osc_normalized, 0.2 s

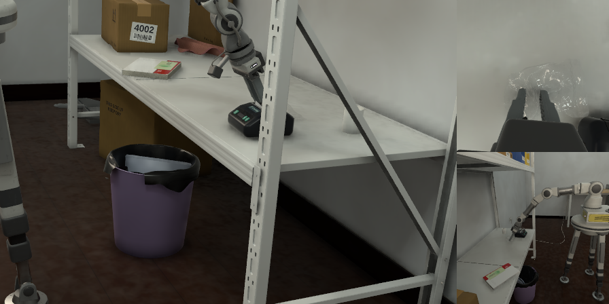R 743 -16 456, 50 3 -87, 6 -100 0, 21. Camera -74 -1424 878, 44 84 -32, 90 -44 8

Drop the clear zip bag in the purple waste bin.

[-0.009, 0.002, 0.052, 0.000, 0.000, 0.000, 0.68]
